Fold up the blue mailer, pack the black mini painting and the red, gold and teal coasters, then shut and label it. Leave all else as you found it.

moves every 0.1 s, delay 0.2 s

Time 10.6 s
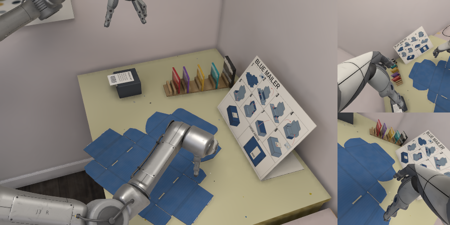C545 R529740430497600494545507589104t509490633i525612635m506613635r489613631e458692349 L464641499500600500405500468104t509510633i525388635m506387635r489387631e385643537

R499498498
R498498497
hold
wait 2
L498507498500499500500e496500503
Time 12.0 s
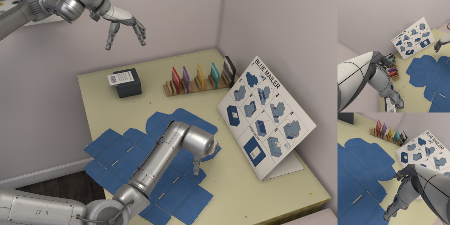C545 R529740430497600494545507589104t509490633i525612635m506613635r489613631e458692349 L463668496498600499408498460104t509510633i525388635m506387635r489387631e377652541

L496554491500494500500
L496555491499495501500
L496555491499495501500
L497555492500495501500e498531492
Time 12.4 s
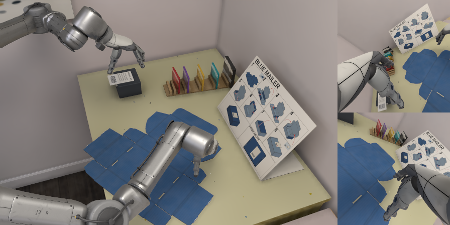C545 R529740430497600494545507589104t509490633i525612635m506613635r489613631e458692349 L462691493498600498412497453104t509510633i525388635m506387635r489387631e375666539

L496555493500495501500
L496554492500495501500
L496555492500494501500
L497555492500494500500
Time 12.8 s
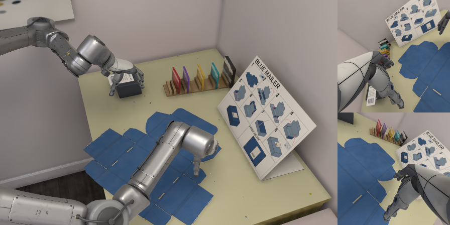C545 R529740430497600494545507589104t509490633i525612635m506613635r489613631e458692349 L461711491496600497415495447104t509510633i525388635m506387635r489387631e374676537

L496554492499495500500
L496550493499495500500
L497544494500496501500
L497531495500497500500
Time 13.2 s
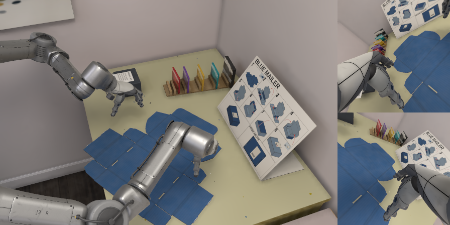C545 R529740430497600494545507589104t509490633i525612635m506613635r489613631e458692349 L459737488495600496420494440104t509510633i525388635m506387635r489387631e371693530

L498518496500498500500
L499507498
L499501499
hold
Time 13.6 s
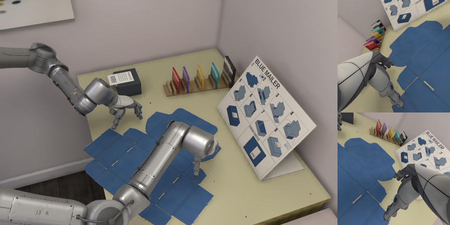C545 R529740430497600494545507589104t509490633i525612635m506613635r489613631e458692349 L458749486494600496423493437104t509510633i525388635m506387635r489387631e370698527

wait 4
L499498498
hold
hold
hold
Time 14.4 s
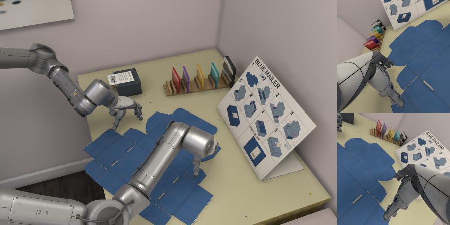C545 R529740430497600494545507589104t509490633i525612635m506613635r489613631e458692349 L458749486494600496423493437104t509510633i525388635m506387635r489387631e370698527

R499505499 L500502500
R499512500 L500505500
R499522500 L499511500
R499530500 L499515500
R499535501 L499518501
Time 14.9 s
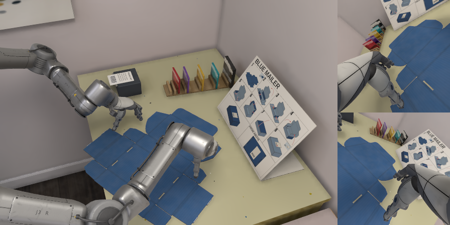C545 R529743430497600494545507589104t509490633i525612635m506613635r489613631e457694350 L459751486494600496423493437104t509510633i525388635m506387635r489387631e370699526

R499535501 L500518501
R499529500 L500517500
R499523499 L499516500
R498517499 L499514499
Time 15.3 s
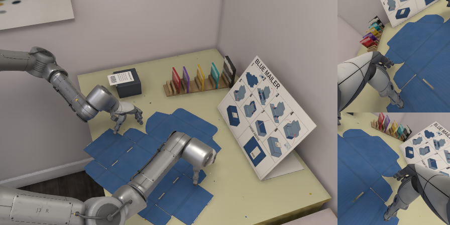C545 R529756431496600494544507589104t509490633i525612635m506613635r489613631e455697354 L459758486494600496423493437104t509510633i525388635m506387635r489387631e369702525

R498513499 L499512499
R499509499 L499508499
R499510498 L499509500
R499510498
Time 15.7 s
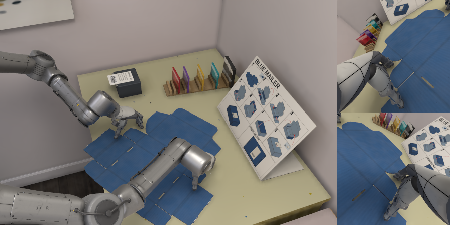C545 R530764431498600495544506589104t509490633i525612635m507612635r489613631e453698357 L459763487495600496423494437104t509510633i525388635m506387635r489387631e368705523

hold
hold
Rm499501502 Lm500499502
R498508498m499502502
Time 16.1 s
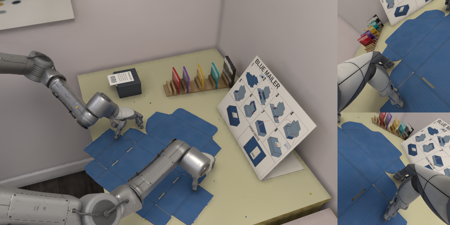C545 R530764431499600496545504589104t509490633i525612635m507612634r489613631e453698357 L459764487497600497423496437104t509510633i525388635m506388634r489387631e368705522

R498507498m499502503 L498506499
R497506497 L498505498m500498502e502497501
R496504495m499503502 L497503497m500498502
R494503493 L496501496498501503500
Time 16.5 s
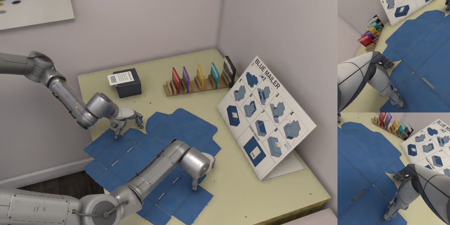C545 R529764431499600497545503589104t509490633i525612635m507612635r489613631e453699356 L459764486497600498423496437104t509510633i525388635m506387635r489387631e368705522

R493502491497502503500 L497500495498505502500
R490501488497504502500 L500499496498509502500
R486500484497506502500m500495501 L504499496498514502500m502503501
R483500479498508502500m501492502 L506499496498518502500
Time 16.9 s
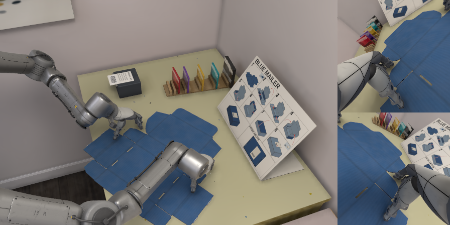C545 R527764428498600496547505588104t509490633i525612635m506620635r489613631e452702351 L458763485496600498419495441104t509510633i525388635m505385636r489387631e367704524

R478500474498511502500m501491501 L508500496499520501500m503503500
R474501470499513501500m501491501e483521464 L507500495499520501500
R470501468499515501500 L500500491499520501500
R469501467499515501500m500495500 L493500487499520500500m501501499e498487510
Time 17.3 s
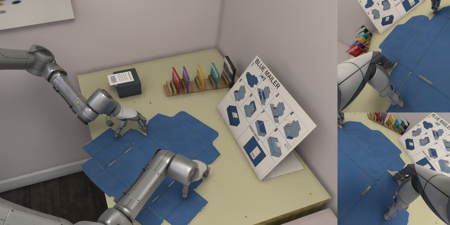C545 R519763419497600495559505581104t509490633i525613635m507613636r489613631e445710337 L461763484494600499407494464104t509510633i525388635m507388636r489387631e368699527

R468501467499515502500 L487500486499516500500
R467501468499514502500i500499500 L484500487499512501500
R466501470499513501500 L486499491m500499500
R465501473498512501500 L491499495499503500500m499499500
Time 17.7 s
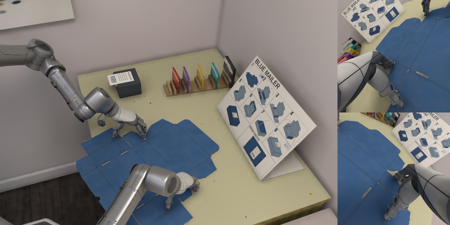C545 R508763408496600497573505568104t509490633i525613635m507611636r489613631e437717326 L458763480494600500401494485104t509510633i525387635m507389635r489387631e367696530

R463501475498511501500m500499500
R464501478499509501500 L499500499500500500500
R468501481499507501500
R474501485499505502500m500499500
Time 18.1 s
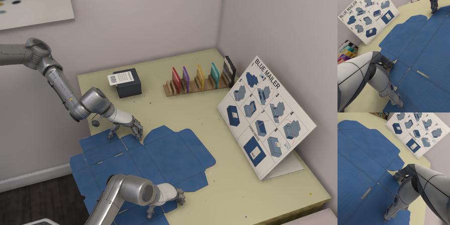C545 R492764397496600497584505554104t509490633i525613634m507611635r489613631e420726315 L455763478494600499401494489104t509510633i525387635m507388635r489387631e365695531

R483500490m499500501 L500499500m500499500
R492498495 L501497501
R500493499 L504491501
R504485501i499498500 L505484501
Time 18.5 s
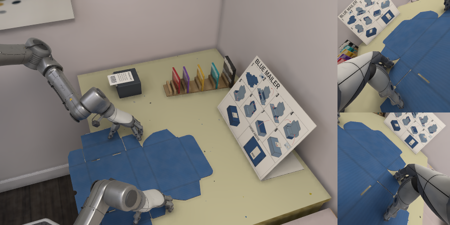C545 R484763393494600497586506551104t509490633i525613634m506613636r489613631e415728311 L455763478493600499401493489104t509510633i525387635m506387635r489387631e365695531

R505473501i500499500m500501499 L504473501
R503464501i500501500m501501499 L503465501
R501465500 L502466500
R500474500 L501474500
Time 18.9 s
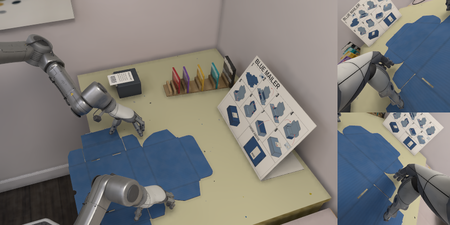C545 R486754394494600497586507551104t509490633i525612635m506612635r489613631e420726312 L457753479494600499401493489104t509510633i525387635m506387635r489387631e367690533

R500485500 L500485500
Le503494502
hold
hold
